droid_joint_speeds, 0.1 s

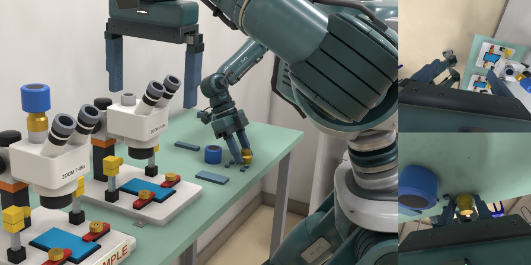R joints 76 74 -112 121 -83 72 66, 221 -277 0, -46 20 -86, -41 -91 1, 45. L joints 151 76 -118 113 -64 112 -71, 329 366 351, 1 0 -100, 94 -35 1, 110. Torso joints 362. Base. Camera 175 1018 541, 12 -93 -35, -99 -15 4

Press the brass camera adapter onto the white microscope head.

[0.00, 0.01, 0.00, 0.01, 0.00, 0.01, 0.01, 0.95, 0.00, 0.00, 0.00, 0.00, 0.00, 0.00, 0.00, 0.00, 0.000, 0.000, 0.000, 0.00]
